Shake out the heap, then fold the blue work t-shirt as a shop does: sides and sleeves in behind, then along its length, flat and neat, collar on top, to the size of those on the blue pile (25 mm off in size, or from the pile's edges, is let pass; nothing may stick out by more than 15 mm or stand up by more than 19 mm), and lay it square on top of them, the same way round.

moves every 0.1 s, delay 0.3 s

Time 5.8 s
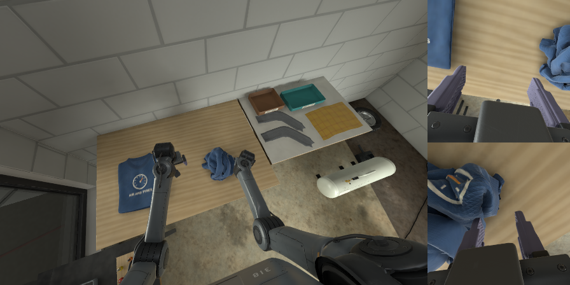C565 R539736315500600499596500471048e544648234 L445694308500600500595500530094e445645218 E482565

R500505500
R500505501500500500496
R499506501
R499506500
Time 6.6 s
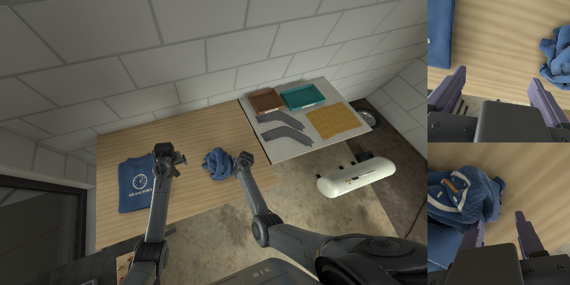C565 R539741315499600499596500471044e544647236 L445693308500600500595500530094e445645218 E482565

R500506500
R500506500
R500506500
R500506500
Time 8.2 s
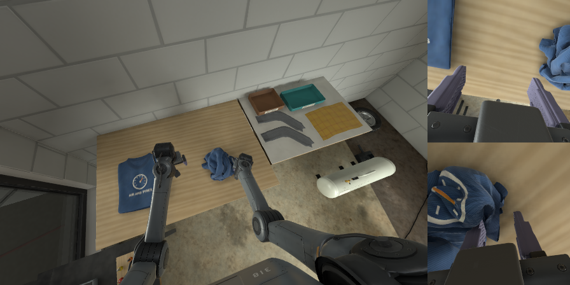C565 R539749315499600500596501471044e544647240 L445694308500600500595500530094e445645218 E482565

hold
R499501500500500499484
R497501500500500499470
R496500501
R495500501500500500460
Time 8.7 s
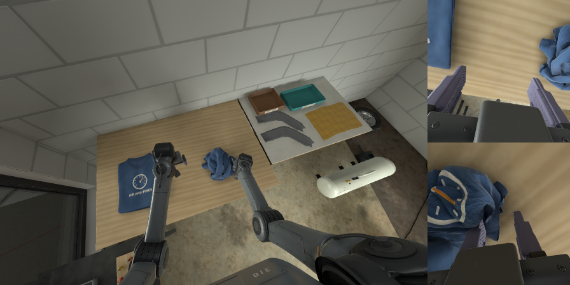C565 R539749315499600500596501471044e544647240 L445694308500600500595500530094e445645218 E482565

R494501501500500500460
R495501501500500500467
hold
hold
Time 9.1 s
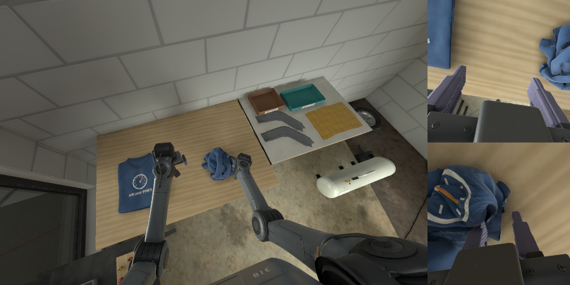C565 R537749316500600500596500471026e543647241 L445694308500600500595500530094e445645218 E482565

hold
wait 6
Le496499503
hold
Le496498504
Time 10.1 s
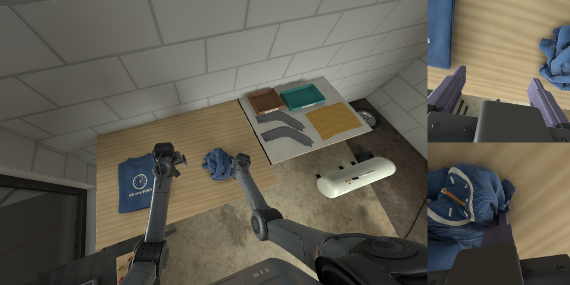C565 R536749316500600500596500471003e543647241 L445694308500600500595500530094e445645218 E482565

hold
Le496497507
R499496500 L499499499
R498485501501499500500 L497496497502502501500
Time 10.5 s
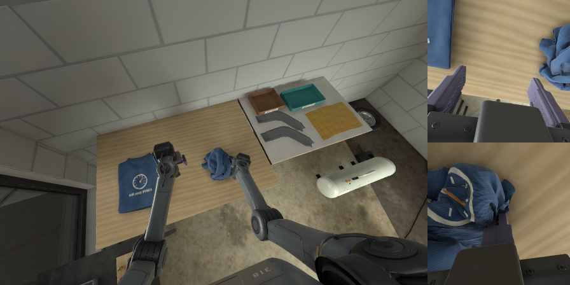C565 R536749316500600500596500471003e543647241 L445694308500600500595500530094e443645219 E482565

R495473502501497499500 L495493494504504501500
R493463503502495499500 L493491492505505501500
R492456506503494499500 L492488492505505501500
R491455505503494499500 L492488491505506501500
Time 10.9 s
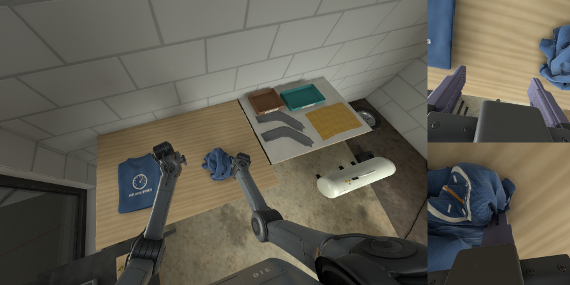C565 R536744316500600501596500472003e544647238 L444692307499600502596500528094e441645218 E482565

R491455506503495499500 L492487491506506502500
R491455507502495500500 L492486490506506502500
R491455507503494500500 L492485490506506501500
R490455509506494499500 L492484491506506501500
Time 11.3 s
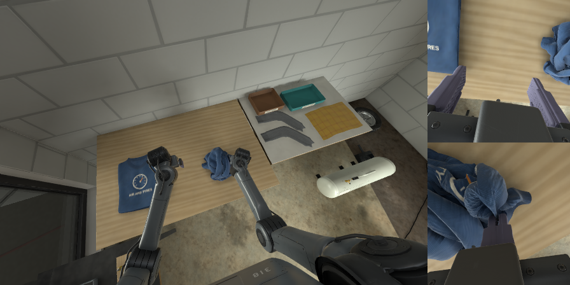C565 R532725319501600506598500481003e550649233 L441687303498599510598500520094e438647210 E482565

R489455510508495499500 L491484490506506501500
R488455512510496500500 L491483490506506500500
R488456512511496500500 L492481490506506500500
R487456513511495500500 L492480490507506500500
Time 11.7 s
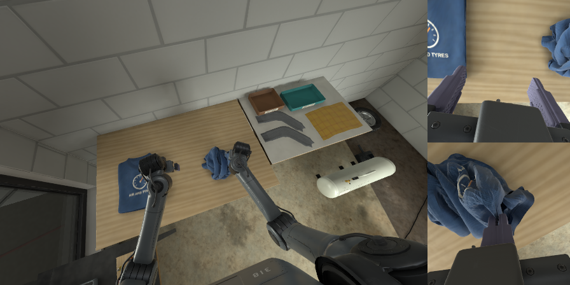C565 R528705322502599513599500489003e563649238 L437680299498598520599500511094e436649202 E482565

R487456514511495500500 L491480489507507500500
R487456514511496500500 L492479489506507500500
R487455514511496500500 L493479490506506500500
R486455514511495500500 L494479491507506500500
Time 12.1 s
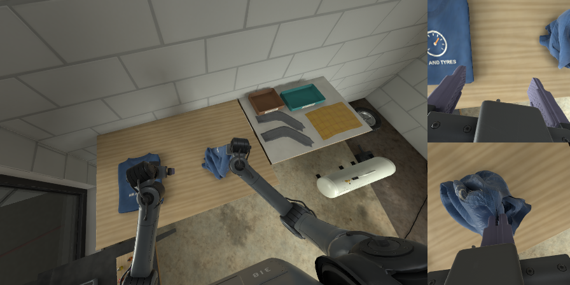C565 R522685327501596529600501496003e575646248 L433672294501595530600499501094e439650194 E482565

R487455514511495500500 L496479491507506500500e512501493
R487455513511495501500 L497479492506506500500e514500496
R487454512511495502500 L498479493507507499500e521499499
R487454512511494502500 L499479492507507498500e525498502
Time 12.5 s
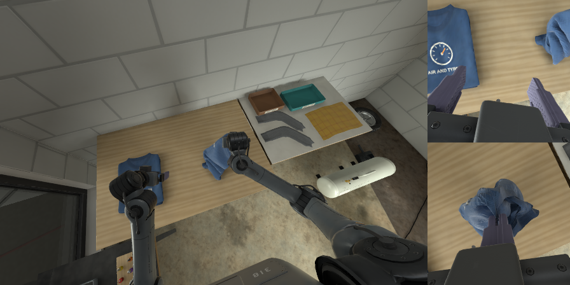C565 R516665333499589545600500502003e583639263 L430662290504592540600499491094e445650190 E482565

R487454512511494502500 L498479492507506498500e522498504
R486454511511494502500 L498478492507506499500e518498506
R487453511511494502500 L499478492507506498500e517498508
R488453511511494502500 L500478493507507498500e513498510
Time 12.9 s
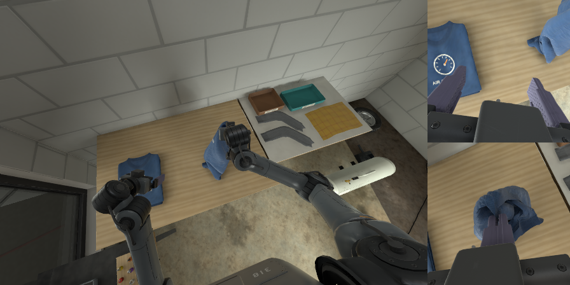C565 R511645339493580559599501510003e585633273 L430653286511587549598499480094e455650191 E482565

R488453511511494503500 L500478494508507498500e504499509
R487454511511494503500 L501478493508506498500e496500507
R487453510511494502500 L501477493507506498500e491501507
R488453510511494502500 L502481495506505498500e491501507
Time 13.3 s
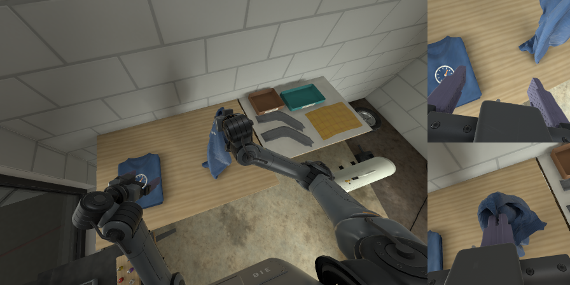C565 R505624344485569570598501519003e583628280 L429643283519580557595499470094e461649195 E482565

R491462508509495502500 L501491498503503499500e495500504
R495481503 Le498500501
hold
hold
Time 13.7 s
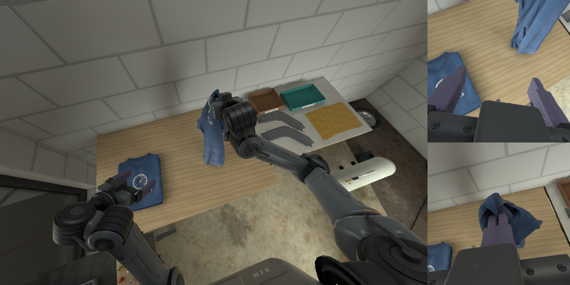C565 R500604348477557579596501528003e578625285 L430634280526573563593500463094e458649197 E482565

hold
hold
hold
hold
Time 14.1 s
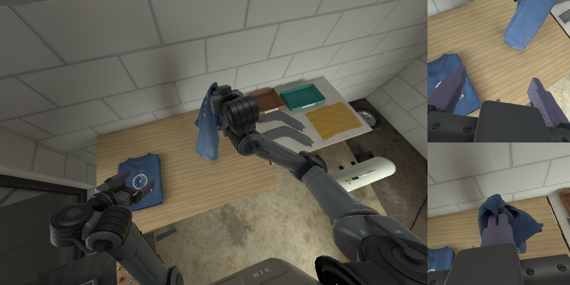C565 R499601349476555580596500529003e578624286 L430634280526574563593500462094e458649197 E482565

hold
hold
hold
hold
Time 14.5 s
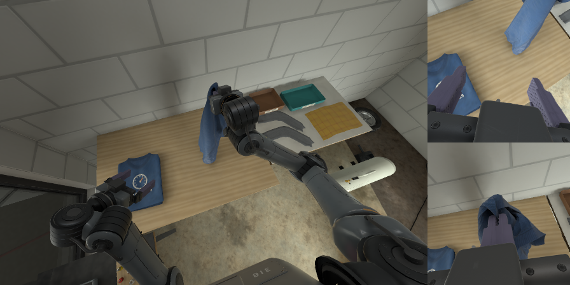C565 R499601349476555580596500529003e578624286 L430634280526574563593500462094e458649197 E482565

hold
hold
hold
hold
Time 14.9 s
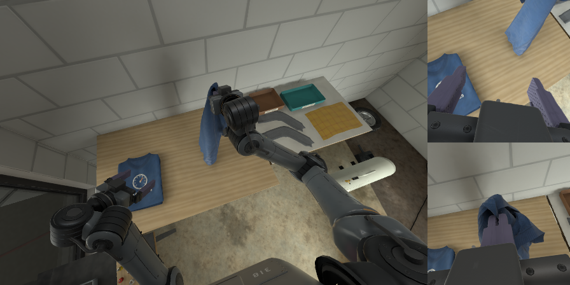C565 R499602349476555580596500529003e578624286 L430634280526574563593500462094e458649197 E482565

hold
hold
hold
hold
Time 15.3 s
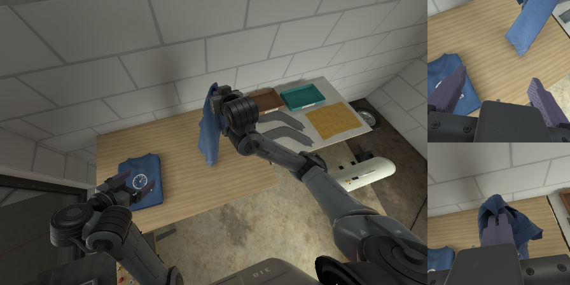C565 R499602349476555580596500529003e578624286 L430634280526574563593500462094e458649197 E482565

hold
hold
hold
hold
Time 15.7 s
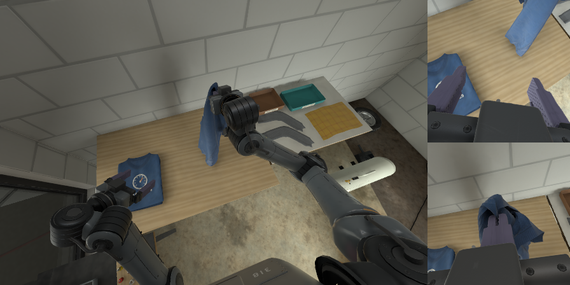C565 R499602349476555580596500529003e578624286 L430634280526574563593500462094e458649197 E482565

hold
hold
hold
hold
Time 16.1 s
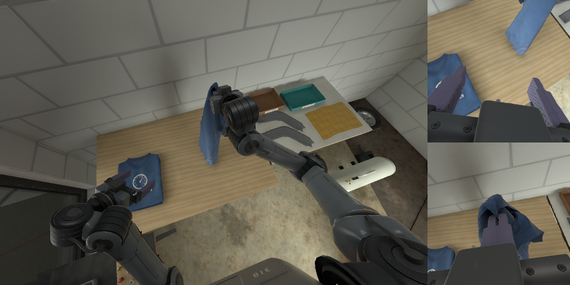C565 R499602349476555580596500529003e578624286 L430634280526574563593500462094e458649197 E482565

hold
hold
hold
hold
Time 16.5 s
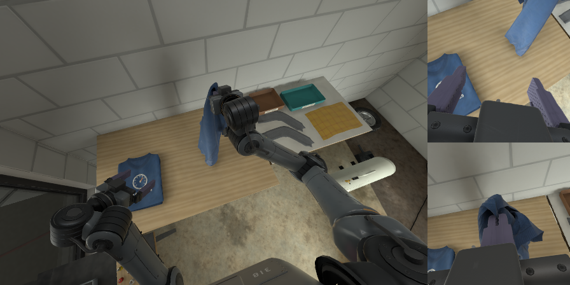C565 R499602349476555580596500529003e578624286 L430634280526574563593500462094e458649197 E482565

hold
hold
hold
hold
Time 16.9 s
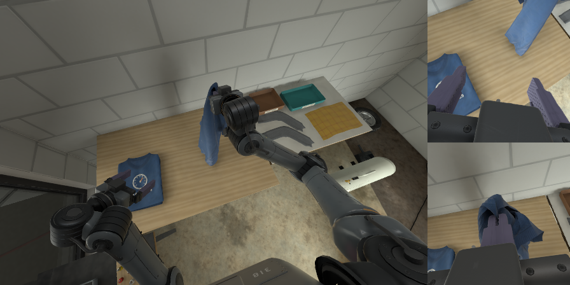C565 R499602349476555580596500529003e578624286 L430634280526574563593500462094e458649197 E482565

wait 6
L496499502500499502500
L491499504499496504500
L485498505499494505500e490501499
L479497507499493507500e488501500
L474494510500491509500e482502499
L470490513502488511500e476502498
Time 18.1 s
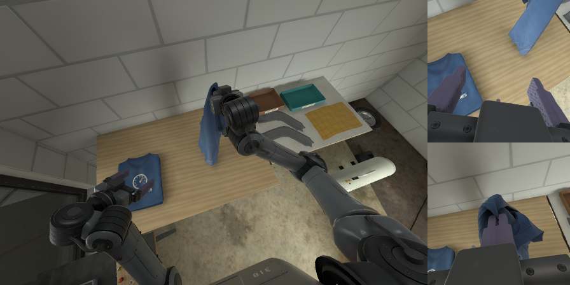C565 R499602349476555580596500529003e578624285 L427634281520575563594503466094e455649197 E482565

L467485516504487513500e472501497
L465479519507487514500e469499497
L465472522510487515500e466498497
L469466524513488515500e464497497
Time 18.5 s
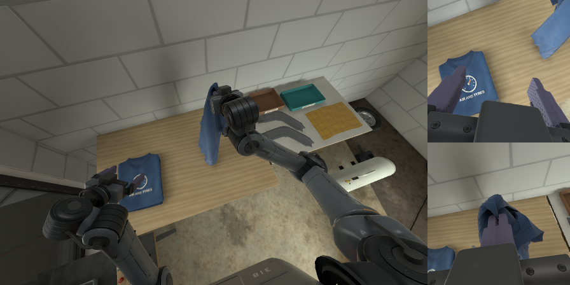C565 R499602349476555580596500529003e578624285 L415630286499576565597518481094e444650197 E482565

L474460526517490514500e462494497
L481455528520493513500e460491496
L491452530522497512500e459488496
L502453530523503510500e460486495
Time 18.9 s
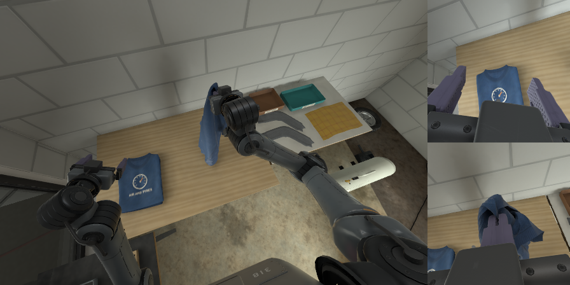C565 R499602349476555580596500529003e578624285 L400617297470560574592540504094e427648196 E482565

L513456528523508508500e461484494
L523463526521512505500e461481494
L531472523518517502500e461477494
L536482518514520499500e461474492
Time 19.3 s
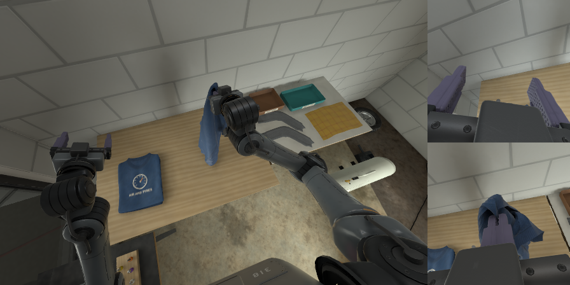C565 R499602349476555580596500529003e578624285 L398597310462528588584550521094e408641194 E482565

L539493512508523497500e462472491
L539504507503524495500e465469491
L536513502498523493500e467468491
L532521496493522492500e470468491
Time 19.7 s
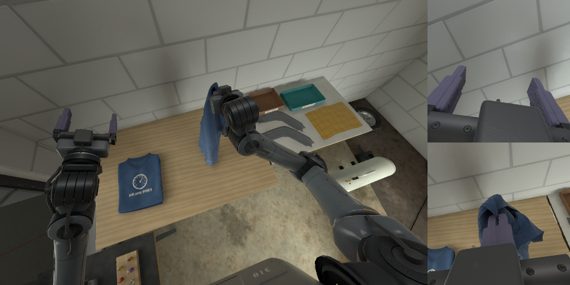C565 R499601349476555580596500529003e578624286 L412586319486504599588547511094e391630192 E482565

L526526490489520492500e474468491
L520529486486518491500e477469491
L514529484484515491500e481471492
L508528483483511492500e484474493
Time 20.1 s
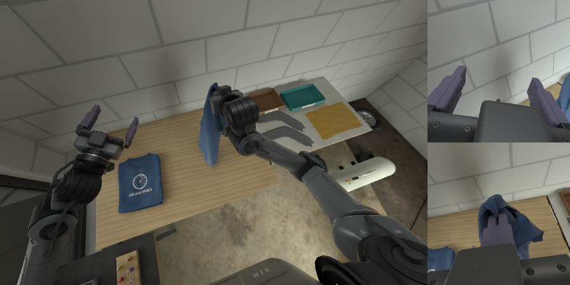C565 R499602349476555580596500529003e578624285 L427592318520509598591536478094e378617188 E482565

L504525482484508493500e487477494
L502522483485506494500e489480495
L500517485487505495500e492484496
L499513488490503496500e495488497
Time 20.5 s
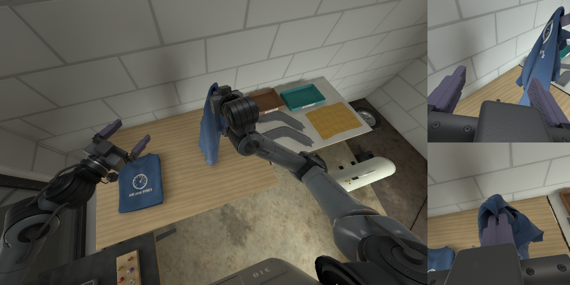C565 R499602349476555580596500529003e578625285 L432605311541528587587516454094e371606185 E482565

L500509492493502498500e497493499
L500505496e498495499
L500501499499500500500
hold
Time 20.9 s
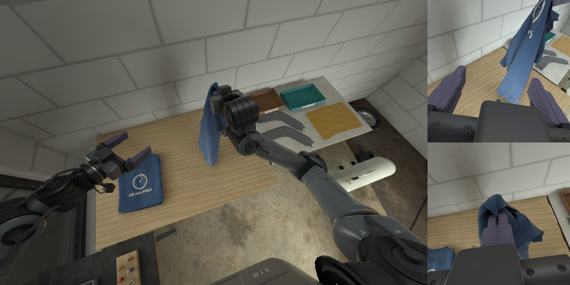C565 R499601349476555580596500529003e577624286 L432612305548539578585501447094e368600183 E482565

hold
L500500500
R499497501501500500500
R497488505503499501500
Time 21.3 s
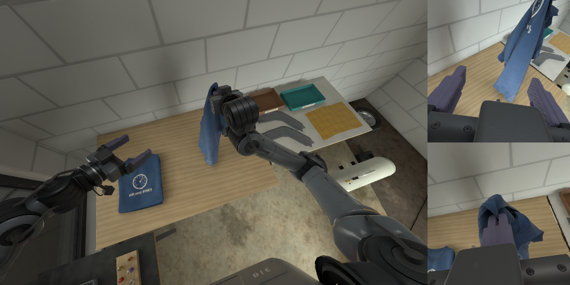C565 R499602349476555580596500529003e578624285 L432613304548541577585500447094e368599183 E482565

R494476509505498502500
R490465513507497503500
R488457517509496504500
R487454518509496504500
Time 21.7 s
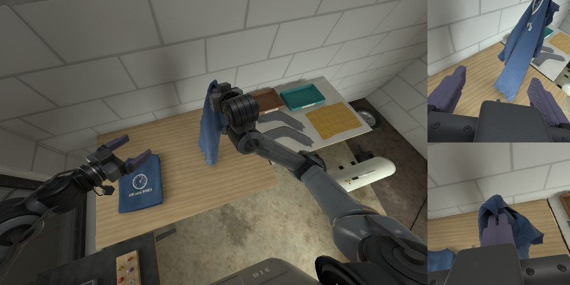C565 R498596351474552581595500530003e575624287 L432613304548541577585500447094e368599183 E482565

R487454518509497504500
R488453518510497504500
R488454517510496504500
R487454517509496504500
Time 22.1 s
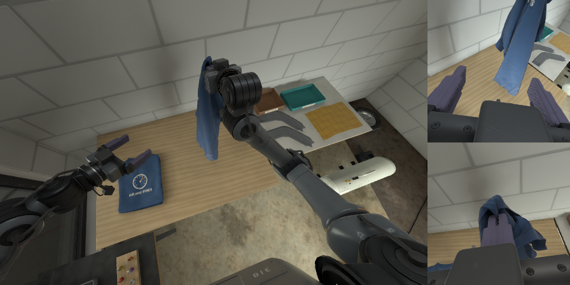C565 R492577359467540586594501535003e559623288 L432613304548541577585500447094e368599183 E482565

R487454517509496504500
R488454517510497504500
R488455516509497504500
R489458515509497504500e461479495
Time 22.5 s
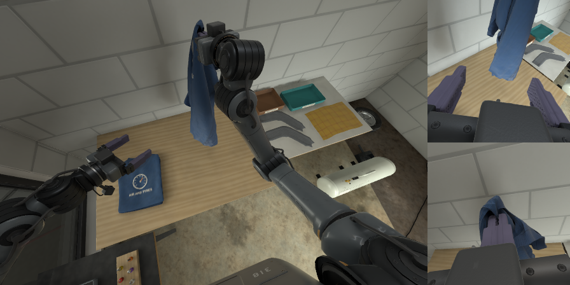C565 R487556366460526588591501541003e539619287 L432613304548541577585500447094e368599183 E482565

R490463513508497503500e467480495
R493472510506498502500e478483497
R496480507504499502500e489489500
R497490503502499501500e496495501
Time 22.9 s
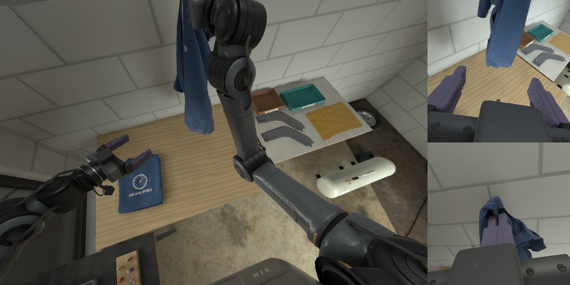C565 R482538373455512588589500545003e523610286 L432613304548541577585500447094e368599183 E482565

hold
R500500500
hold
hold
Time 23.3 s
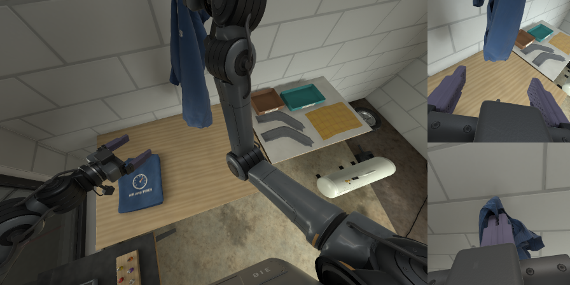C565 R481533375454509588589500547003e520607287 L432613304548541577585500447094e368599183 E482565

hold
hold
hold
hold
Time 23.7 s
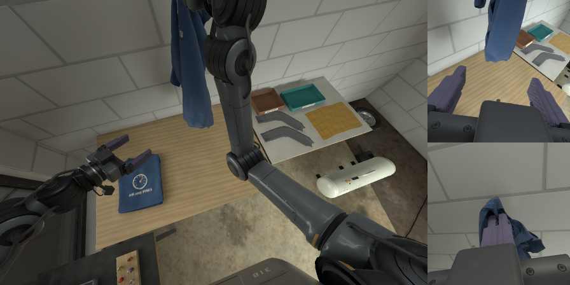C565 R481533375454509588588500547003e520607286 L432613304548541577585500447094e368599183 E482565

hold
hold
hold
hold
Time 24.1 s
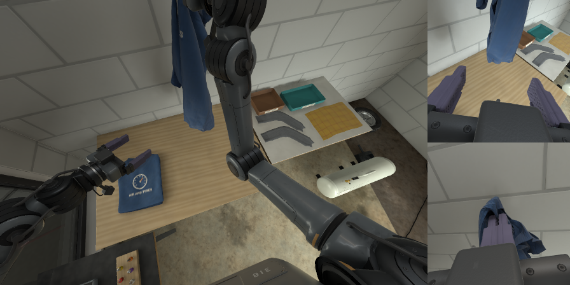C565 R481533375454509588588500547003e520607286 L432613304548541577585500447094e368599183 E482565

hold
hold
hold
hold
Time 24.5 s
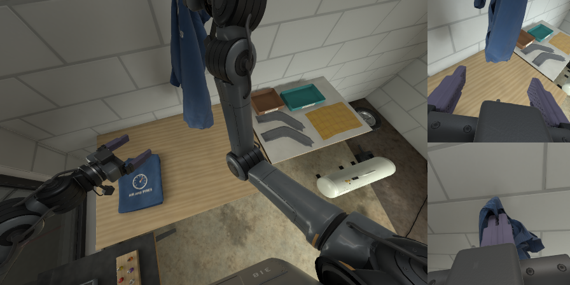C565 R481533375454509588589500547003e520607286 L432613304548541577585500447094e368599183 E482565

hold
hold
hold
hold
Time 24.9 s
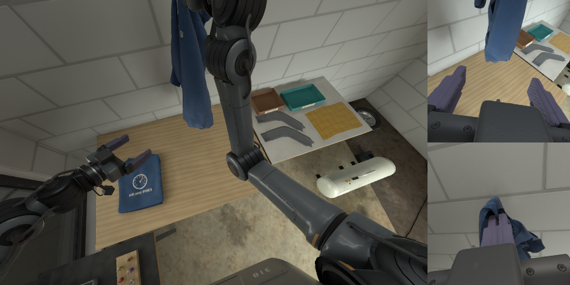C565 R481533375454509588589500547003e520607286 L432613304548541577585500447094e368599183 E482565

hold
hold
hold
hold
hold
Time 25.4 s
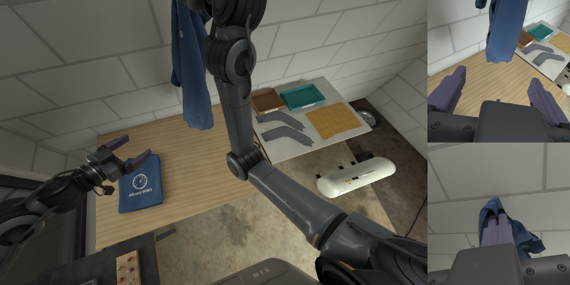C565 R481533375454509588589500547003e520607286 L432613304548541577585500447094e368599183 E482565

hold
hold
hold
hold
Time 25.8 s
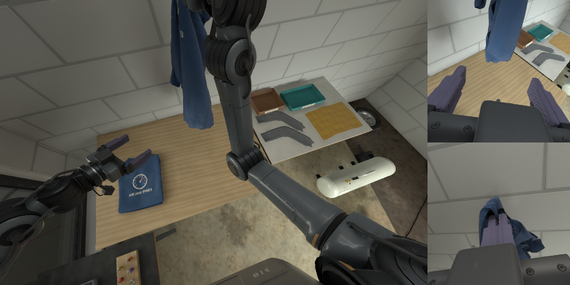C565 R481533375454509588589500547003e520607286 L432613304548541577585500447094e368599183 E482565

hold
R500496500
R500480500
R500466500
R500474500
R500499500
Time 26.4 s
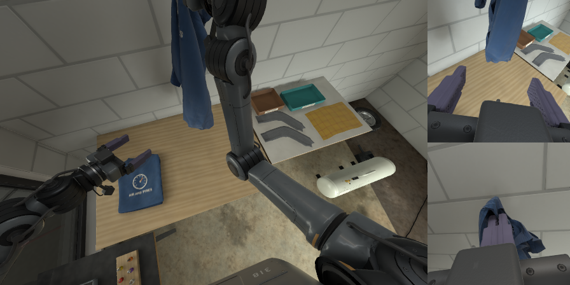C565 R481531375454509588589500547003e520604288 L432613304548541577585500447094e368599183 E482565

R500548500
R500591501501500501500e518571460
R500591499e532567464
R500546498e521532482
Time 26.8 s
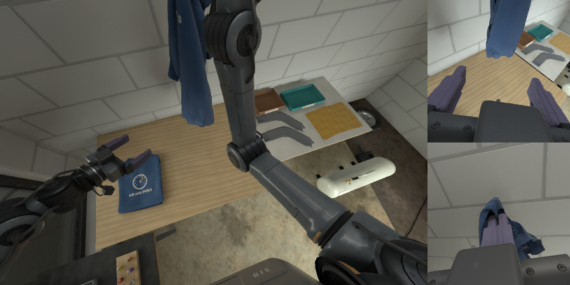C565 R481526375454508588589499547003e520606287 L432613304548541577585500447094e368599183 E482565

R499488500
R499432501
R500400501
R501424500
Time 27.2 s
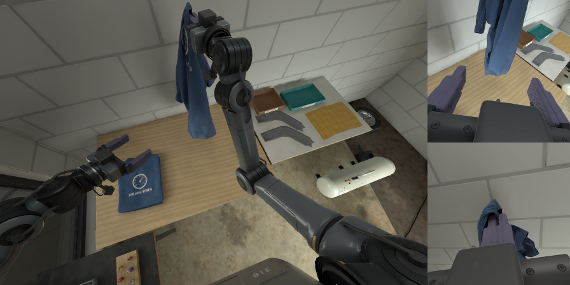C565 R481555375454508588589500546003e528622280 L432613304548541577585500447094e368599183 E482565

R501475499
R500537500
R500586501e525565470
R500596500e546567471
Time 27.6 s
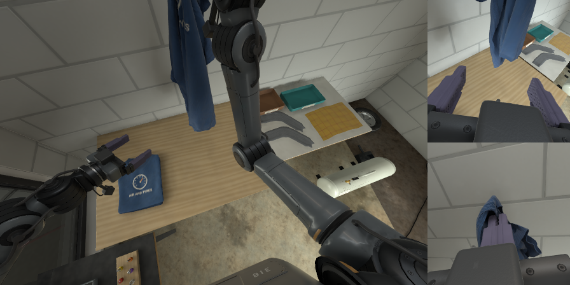C565 R481523375454508588589500546003e525601293 L432613304548541578585500447094e368599183 E482565

R499556498e534536484
R499501499
R499441501
R500400501
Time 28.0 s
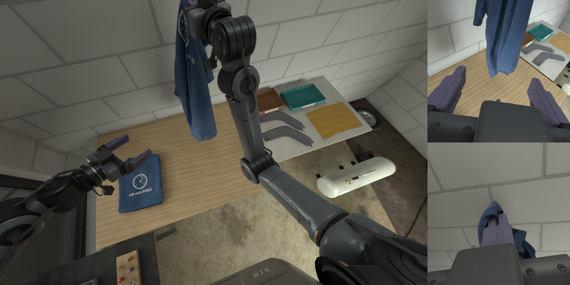C565 R481554375454508589589500546003e539623283 L432613304548541577585500447094e368599183 E482565

R500416499
R501468499
R501532501
R500581501
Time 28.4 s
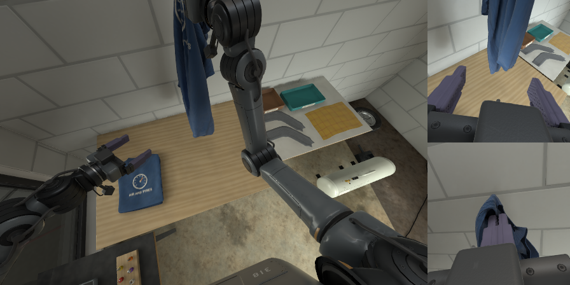C565 R481526375453507588588500547003e529601295 L432613304548541578585500447094e368599183 E482565

R499575499
R499532499
R500496501
R500484500
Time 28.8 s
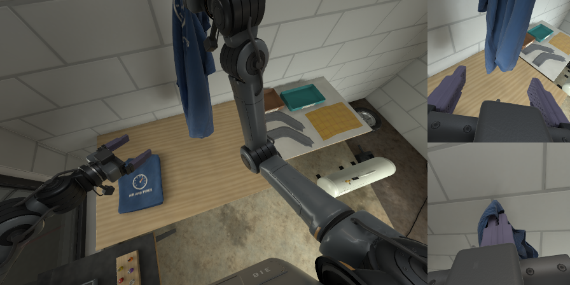C565 R481545375454509588589500546003e536618287 L432613304548541577585500447094e368599183 E482565

R500485500
hold
R500499500
hold
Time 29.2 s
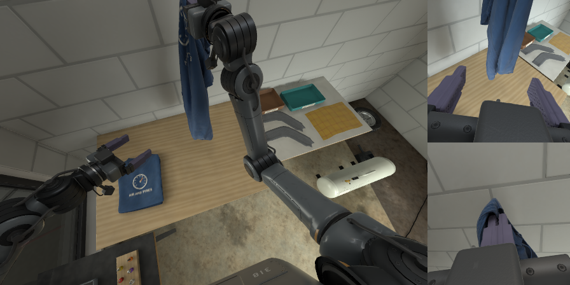C565 R481543375454508588589500546003e535616288 L432613304548541577585500447094e368599183 E482565

hold
E503496
E514478
E529452
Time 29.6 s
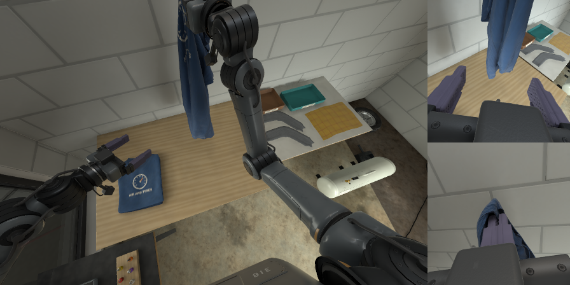C565 R481543375454508588589500546003e534616288 L432613304548541577585500447094e368599183 E482565

E540435
E537440
hold
hold
